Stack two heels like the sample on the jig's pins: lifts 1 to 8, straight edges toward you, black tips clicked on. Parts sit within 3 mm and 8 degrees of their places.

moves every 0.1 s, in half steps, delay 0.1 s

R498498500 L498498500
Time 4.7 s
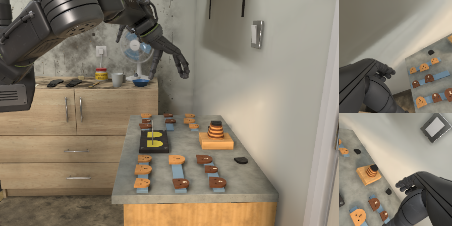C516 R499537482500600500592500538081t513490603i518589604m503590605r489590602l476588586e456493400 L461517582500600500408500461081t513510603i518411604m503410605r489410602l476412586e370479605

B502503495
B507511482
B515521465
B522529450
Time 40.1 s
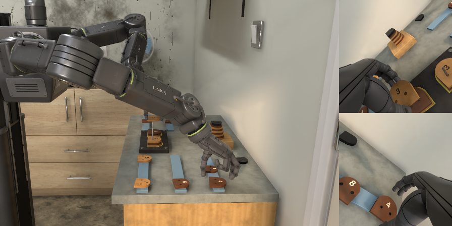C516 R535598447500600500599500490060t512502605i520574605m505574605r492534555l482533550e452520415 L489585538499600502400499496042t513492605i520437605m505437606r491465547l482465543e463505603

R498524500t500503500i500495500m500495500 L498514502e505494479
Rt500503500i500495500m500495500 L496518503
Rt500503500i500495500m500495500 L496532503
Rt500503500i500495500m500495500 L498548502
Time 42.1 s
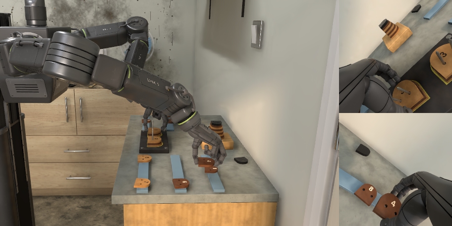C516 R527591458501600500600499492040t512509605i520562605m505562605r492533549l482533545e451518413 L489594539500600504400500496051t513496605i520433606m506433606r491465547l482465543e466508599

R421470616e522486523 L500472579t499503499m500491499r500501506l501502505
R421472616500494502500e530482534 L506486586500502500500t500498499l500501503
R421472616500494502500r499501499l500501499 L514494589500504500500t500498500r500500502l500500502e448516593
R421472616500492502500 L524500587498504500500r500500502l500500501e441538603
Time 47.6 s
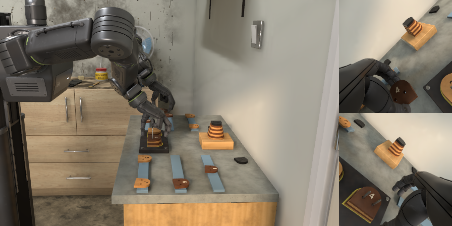C516 R489589503501600499600499502064t513500605i521576605m505576605r492534552l482533547e467506439 L494582556501600500400501500041t513489604i520436605m506436605r492465548l482466543e450515628

R463514407502494502500r500500502e437522397 L462500389500492500500e568440368
R461524419502492502500l501500501e435546399 L472516424500494500500e547456389
R466532437l501500501e441560412 L483522458500496500500e527470427
R475530457500494502500r500500501l500500501e456552440 L491520483e514484459
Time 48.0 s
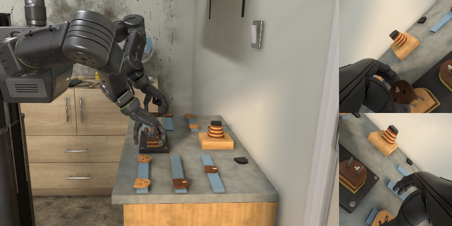C516 R485591490501600500600499505063t513501605i520577605m505577605r492534554l482533548e458509423 L489582539500600501400501496041t513489604i520436605m506436605r492465547l482466543e462506607

Rl500500502e474532466
R493508491r500499501
hold
hold
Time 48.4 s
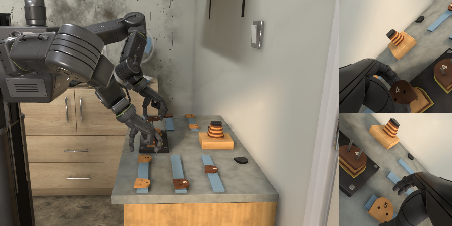C516 R482595484500600501600500508063t513501605i520577605m505577605r492534555l482533550e452515415 L488584537500600501400500495041t513489604i520436605m506436605r492465547l482466543e463503602

hold
hold
hold
R498498502 L498500502
R499498504 L497500505
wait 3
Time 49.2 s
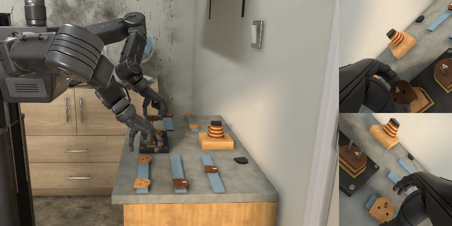C516 R482594484500600500600500508063t513501605i520577605m505577605r492533556l482533550e452516415 L488585538500600501400500496041t513489604i520436605m506436605r492465547l482466543e463504603

hold
R500520500t500505500i500495500m500495500e502522498 L500502500502500500500
R502538498498500498500e504540499 L500506502
R500544498i500496500m500495500e504546499 L500510502
R500538498t500504500i500495500m500495500e504536501 L500512502502500500500
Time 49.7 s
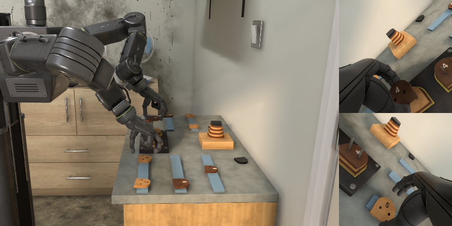C516 R482596484500600500600500508058t513504605i520574605m505574605r492533556l482533550e453518415 L488585538500600501400500496041t513489604i520436605m506436605r492465547l482466543e464504602

R498524500t500504500m500495500e502524500 L498514500
Rt500504500i500495500m500495500e499516496 L498518500
Rt500504500i500495500m500495500e493516495 L496528501e506512497
Rt500504500i500495500m500495500 L498536502e509526493
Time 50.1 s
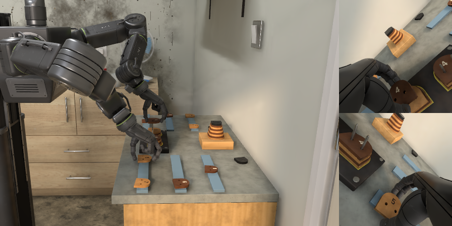C516 R483602484500600500600500508046t513509605i520568605m505567605r492533556l482533550e453523415 L488587538500600502400500496041t513489604i520436605m506436605r492465547l482466543e464505601

Rt500504500i500495500m500495500e495510495 L498540502
Rt500500499i500499500m500500501 L498538500
Rt500505500i500498500m500499500r500500499l500500499 L498528500
Rt501511499i500497499m500497499r500500498l500500498
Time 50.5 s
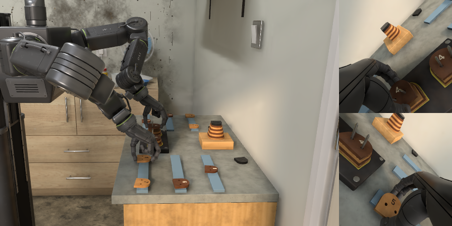C516 R483602484501600499600500508041t513510605i520564606m505564606r492533556l482533550e452525414 L488593538500600502400500496041t513489604i520436605m506436605r492465547l482466543e466509600

Rt501513499i500495499m500495498r500500497l501500498
Ri499494499m500494498l501501498
Rt500513498i499492499m500493498r500500498l501501498
Rr500500498
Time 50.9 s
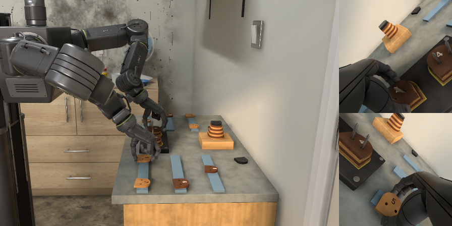C516 R483602484501600500600499508039t513512605i520564605m505563605r492533553l482533548e452525414 L488595538501600502400501496041t513489604i520436605m506436605r492465547l482466543e466511600

R498490500r500500498l500500498 Lt500493500i500503500m500503500
R498474502 Lt499500500i500500501m500500501
R499458504t501513498r500500498l500500498 Lt500501500i500499500m500499500
R499450508 Lt500501500i500498500m500499500
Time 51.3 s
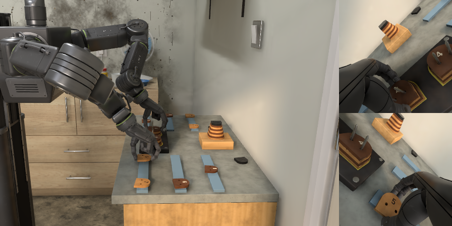C516 R483601484501600500600499508039t512512604i520563605m505563605r492533551l482534546e452524414 L488595538501600502400501496042t513490605i520436606m506435605r492465547l482466543e466511600

R500450514 L497486509t500502500i500498499m500498499
R503452522i499493499r500501498l500501498 L497462519t500503500i500497500m500497500
R505454530 L499450547t500508500i500491500m500491500r500500502l500501502
R506458536500502500500 L503456581t500506500i500490500m500490500r500501503l500501504e454462580
